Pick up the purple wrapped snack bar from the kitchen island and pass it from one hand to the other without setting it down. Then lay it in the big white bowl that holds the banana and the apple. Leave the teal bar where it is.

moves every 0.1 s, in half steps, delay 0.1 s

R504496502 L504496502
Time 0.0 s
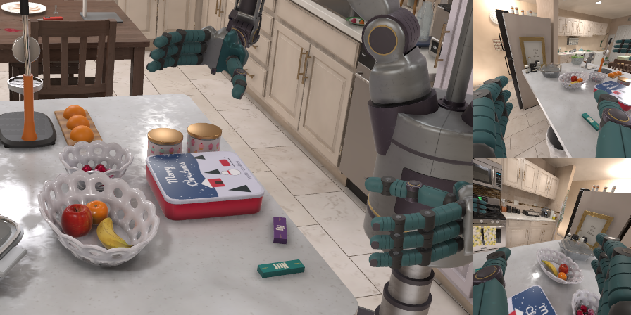C525 R491658704467507406408476531202t500381732i537616735m500616735r463616735e544543777 L587670562401512511512502599202t500620732i537383734m500383734r463383734e712565600

R504496502 Li500497499r500497499
Li500483493r500483493
Li500472487r500472487
Li500463478r500463478
hold
Li500480485r500480485
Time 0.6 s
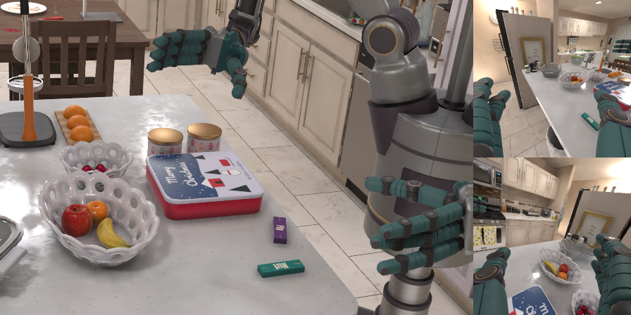C525 R491658705467507406408477531202t500381732i537616735m500616735r463616735e544543777 L587670562401512511511501599202t500620732i537350718m500383734r463350718e712565600

hold
hold
L501498502t500499500i500499499m500501500r500499499
R505500493504498499500t500506500i500494500m500494500r500494500 L499502508499504498500t500494500m500506500
R506506482509494498500t500511500i500489500m500489500r500489500 L495508519498508494500t500488500m500512500
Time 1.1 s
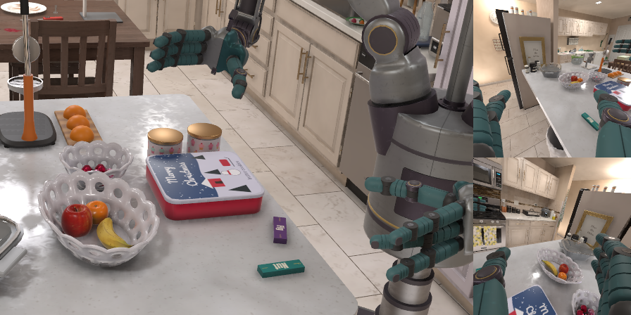C525 R491658705467508406408477531202t500381732i537616735m500616735r463616735e544543777 L587670563401512511512501599202t500619732i537336707m500384735r463336707e712565600

R511512466516490495500t500511500i500489500m500489500r500489500 L486516534497516490500t500489500m500512500
R512520452526486491500t500509499i500489499m500489499r500489499 L481524549496524483500t500490500m500511500
R517530432537480488500t500507499i500489499m500489499r500489499 L470534568492534478500t500493500m500511500
R520536417544476490500t500506500i500489500m500489500r500489500 L466542582489540473500t500494500m500511500
R521540408551474492500t500506500i500488500m500488500r500488500 L459548592486544470500t500494500m500511500
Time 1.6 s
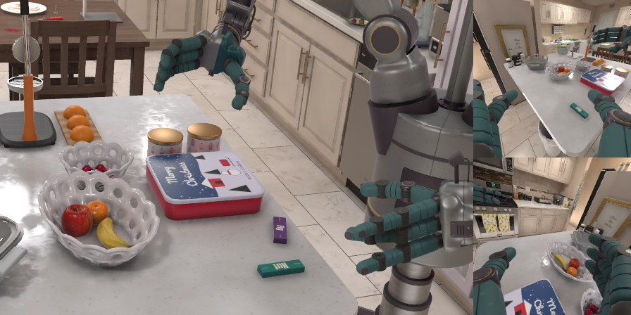C525 R494665692480528406403479514172t500396732i537597734m500597734r463597734e548536770 L582677575408525530532503595172t500604733i537338709m500403735r463338709e705564600

R523542407553474496500t500508500i500487500m500487500r500487500 L457550596485544469500t500493499m500511500
R524540409554476500500t500508500i500488500m500488500r500488500 L457550599482544471500t500492499m500511500e391490527
R523538414551476505500t500509499i500488500m500488500r500488500 L457550599477544472500t500492499m500511500
R519530425545480508500t500509499i500487500m500487500r500487500 L457550602476546473500t500492500m500512500
R515524439536484507500t500510500i500488500m500488500r500488500 L457548602474546475500t500491500m500512500
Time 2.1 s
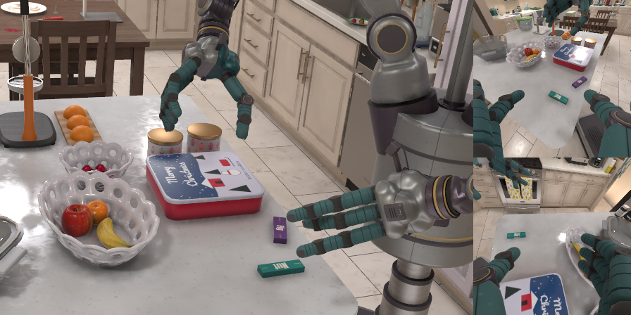C525 R499678669502565424403483483143t500407732i537579734m500579734r463579734e555528757 L572692600434551555566504575145t500593732i537338709m500420735r463338709e681562605

R513514459526490507500t500511500i500488500m500488500r500488500 L455550603472546479500t500491500m500512500
R510506474515492506500t500512500i500488500m500488500r500488500 L455550603469544481500t500490500m500512500
R508500491507496505500t500512500i500488500m500488500r500488500 L456550605468544482500t500490500m500512500e381494579
R506498498t500512500i500488500m500488500r500488500 L458550606467544485500t500490500m500512500e383496587
Rt500511500i500488500m500488500r500488500 L458550606467544488500t500490500m500512500e388498593
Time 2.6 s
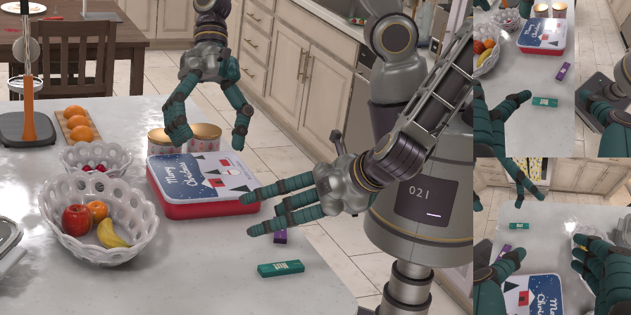C525 R501682661505577436405483472109t500423732i537560734m500560734r463560734e556527752 L561707626468573560590505542114t500580732i537338709m500438735r463338709e654561619

Rt500511500i500488500m500488500r500488500 L458552604465544492500t500490500m500512498e396500597
Rt500512500i500488500m500488500r500488500 L463552597468540495500t500490500m500512491e408502596
R506496501t500512500i500488500m500488500r500488500 L471554591472534497500t500489500m500512485
Rt500512500i500495500m500495500r500495500 L483554578477526498500t500488500m500511479
Rt500512500i500495500m500495500r500495500 L490556564484518500500t500488500m500504490
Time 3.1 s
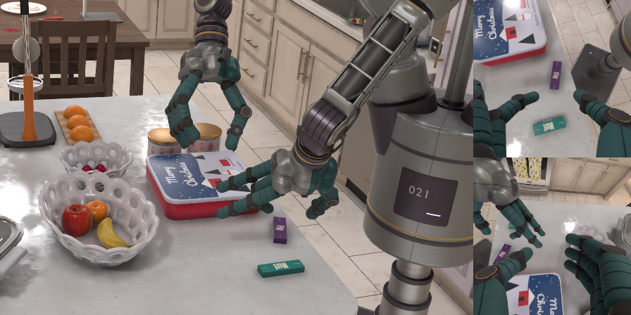C525 R501683661505576436405483472074t500439732i537542734m500542734r463542734e556527752 L552722650492588546600505507079t500566732i537338709m500459723r463338709e629562642

Rt500512500i500496500m500496500r500496500 L501556548491510502500t500488500m500503492
Rt500512500 L507556538t500488493
Rt500512500i500498500m500498500r500498500 L510548525t500488486m500502496
Rt500505499i500497500m500497500r500497500 L509538521t500489482
Rt500502500i500500501m500500501r500500501 L507524515t500490484
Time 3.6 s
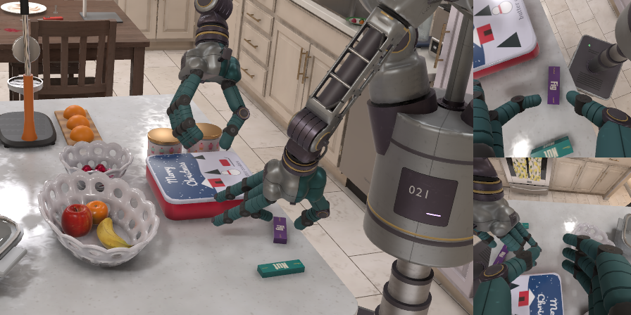C525 R501682661505576436405483473053t500456732i537538734m500538734r463538734e556527752 L553737661496591542600505500054t500547723i537338709m500464711r463338709e621568648

Rt500502500i500499500m500499500r500499500 L506514511498500501500t500492498i500500499m500505498r500500499
R503496503t500510498i500496499m500496499r500496499 L504506505t500503504i500498498m500499500r500498498
Rt500503500i500501500m500501500r500501500 Lt500501499i500497497r500497497
Lt500499496m500501500
Lt500500497i500494494m500499501r500494494
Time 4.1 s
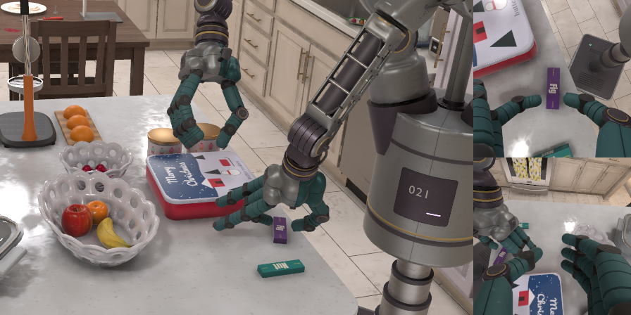C525 R501682661505576436405483472045t500462731i537536734m500536734r463536734e556527752 L553740662495591541600505500048t500540714i537341711m500464710r463341711e619570648

Ri500501500m500501500r500501500 Lt500499496i500494494r500494494
Lt500500496
L504496502m500499500
R505494503 L505494503
R507492502
L504494502
hold
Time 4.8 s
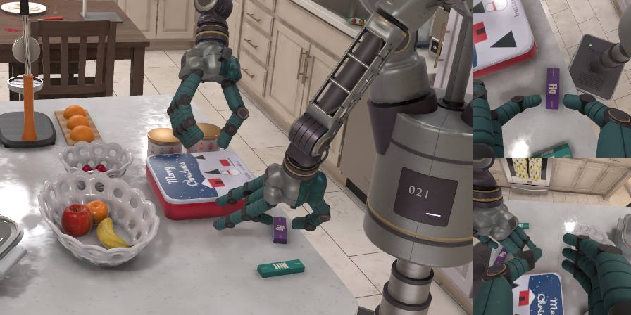C525 R501682661505576436405483473049t500460732i537537735m500537735r463537735e557527752 L553739663495591541600506500047t500539708i537341711m500464711r463341711e620569648

hold
hold
L501500502
L501502502e489510506
L501504502
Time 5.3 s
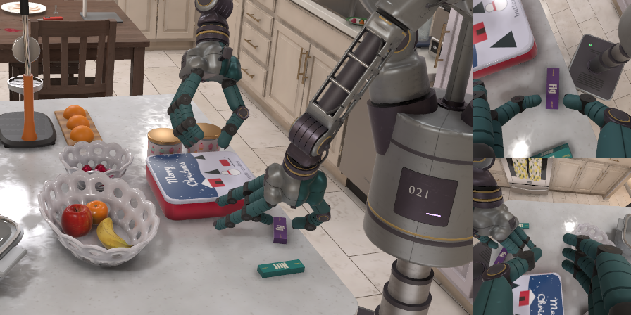C525 R501682661505576436405483472049t500460732i537537735m500537735r463537735e557527752 L553739662495591541600505500047t500539708i537341711m500464711r463341711e620569648

L501504502
L501506502
L500506503
L500506503
L500504503
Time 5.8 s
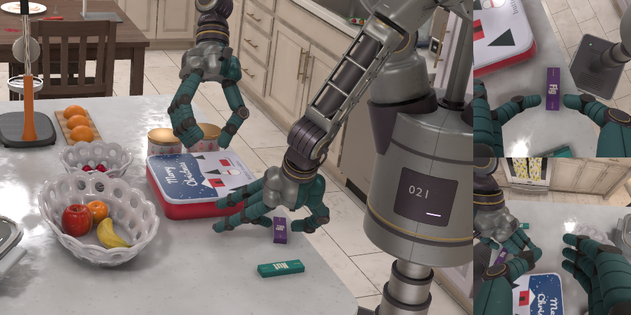C525 R501682661505576436405483473049t500460732i537537735m500537735r463537735e557527752 L553742663495591542600505500047t500539708i537341711m500464711r463341711e618571648

L501506502
L503508500
L503510500
L503508500
L501508502
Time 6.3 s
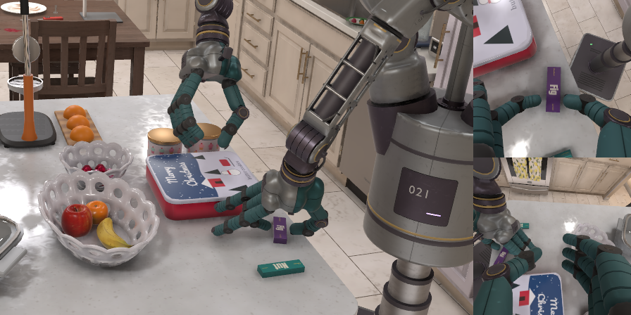C525 R501682661505576436405483473049t500460732i537537735m500537735r463537735e557527752 L552744663495591542600505500047t500539708i537341711m500464711r463341711e617573648

L503508500
L503508500
L503508500
L503508503
L504510502r500496497
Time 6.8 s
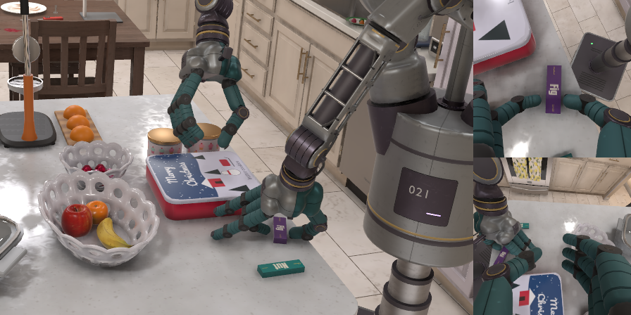C525 R501682661505576436405483473049t500460732i537537735m500537735r463537735e557527752 L552747663495591542600505500047t500539708i537341711m500464711r463341711e616575647

L503496500500500500500r500496496
Lr500496496
Lr500497496
L503498503r500498498
Lr500499500
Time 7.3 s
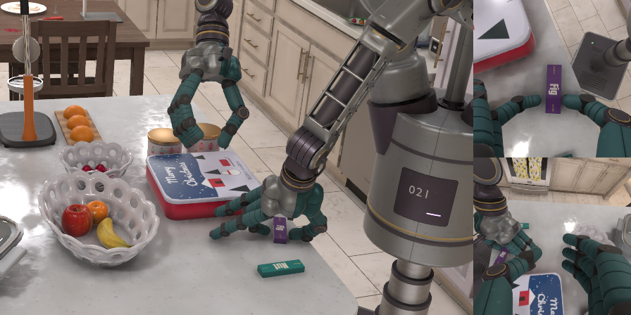C525 R501682661505576436405483473049t500460732i537537735m500537735r463537735e557527752 L552748663495591541600506500047t500539708i537341711m500464711r463336707e617575646

hold
Lt500499500i500495495m500502500
L504496502t500493500m500508500
Lt500488500i500495495m500512500
Lt500488500m500512500
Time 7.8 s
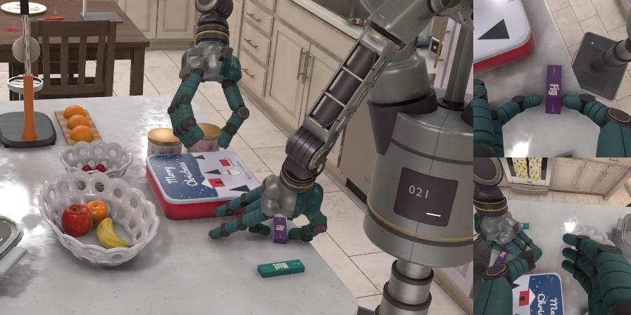C525 R501682661505576436405483473049t500460732i537537735m500537735r463537735e557527752 L552748663495591541600506500043t500537708i537341712m500466711r463335706e617575646

Lt500491500m500505500
Lt500503499i500494495m500503498r500501501
Lt500500497i500498498m500509494r500505504
Lt500497495i500504503m500515491r500510508
Lt500493496i500510508m500515493r500510508
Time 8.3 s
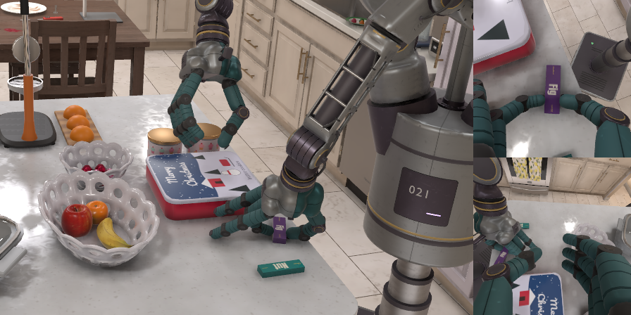C525 R501682661505576436405483472049t500460732i537537735m500537735r463537735e557527752 L552748663495591541600506500030t500532708i537340711m500473710r463337708e617575646

Lt500490496i500509507m500514495r500510508
Li500506504r500510508
Li500504503r500510508
Li500502501m500514494r500510508
hold
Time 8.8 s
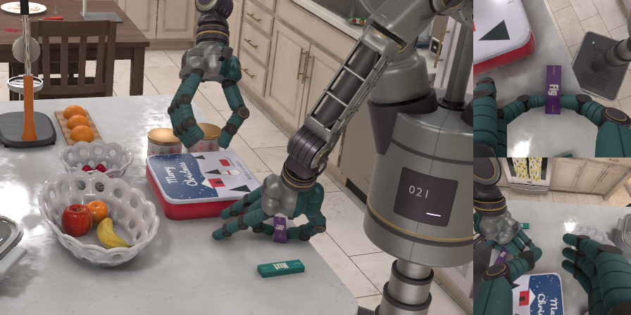C525 R501682661505576436405483472049t500460732i537537735m500537735r463537735e557527752 L552747663494591541600507500028t500531707i537358724m500475710r463344714e617575646

L503496500i500499499r500510508
L500490500
L497482497r500512508
L491470492
L479456484
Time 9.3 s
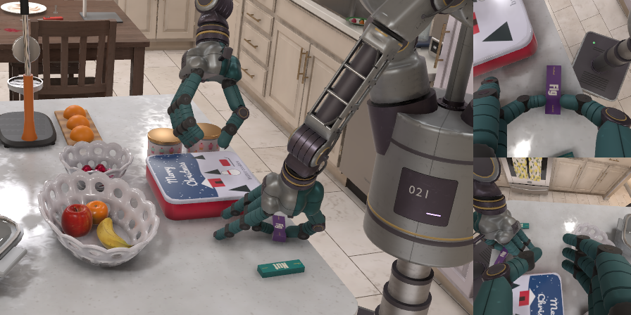C525 R501682661505576436405483472049t500460732i537537735m500537735r463537735e557527752 L552746662493591541600508500028t500531707i537363728m500475710r463353721e618574646

L466442474503496497500
R503498500 L453436464504492502500
R503502497 L442434454505490506500
R504506492 L433436449506488508500e505508483
R504510489 L425436442506484511500e503514482
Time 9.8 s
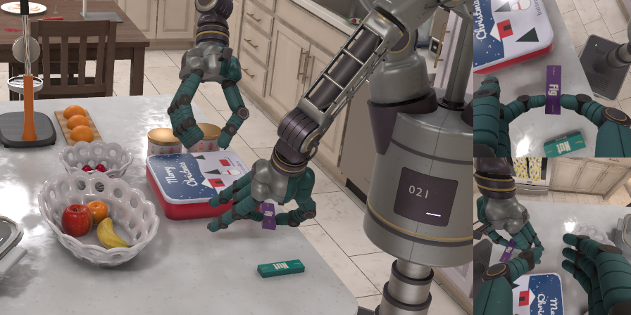C525 R501682661505576436405483473049t500460732i537537735m500537735r463537735e556527752 L542733655491590543600508504028t500531707i537364728m500475710r463366729e620571646

R503514487 L421438441506482511500
R504518486 L421438438506482513500
R505516483 L421438441506482513500
R505516483 L424438441506482513500
R503514485 L429444447506484513500
